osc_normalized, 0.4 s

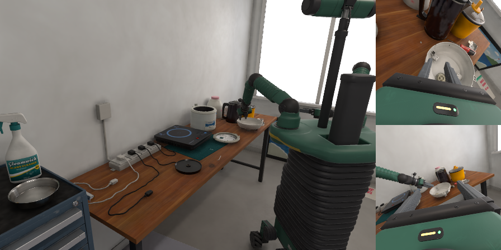R 490 -135 255, 80 60 -8, 58 -80 -16, 110. L 754 215 113, 68 -18 -71, -3 -98 21, 37. Base. Camera -1209 893 748, 94 -10 -33, -10 -99 2

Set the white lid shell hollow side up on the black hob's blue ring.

[-0.001, 0.002, 0.001, 0.000, 0.000, 0.000, -1.00, 0.072, 0.190, -0.008, -0.178, -0.009, 0.311, 0.32, 0.000, 0.000, 0.000]
